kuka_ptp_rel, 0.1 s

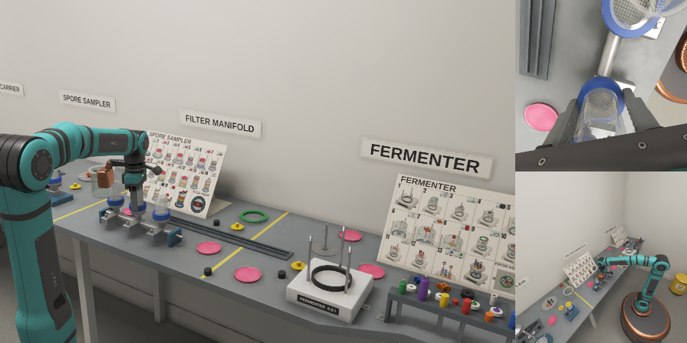R joints -39 -8 113 0 75 -100, 454 315 113, 0 0 -100, -66 -75 0, 58. Base. Camera -168 -1050 745, 62 72 -33, 76 -64 3

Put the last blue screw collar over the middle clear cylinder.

PTP_REL {A1 -0.01, A2 -0.03, A3 0.04, A4 0.02, A5 -0.09, A6 11.69}
GRIP(48.4)
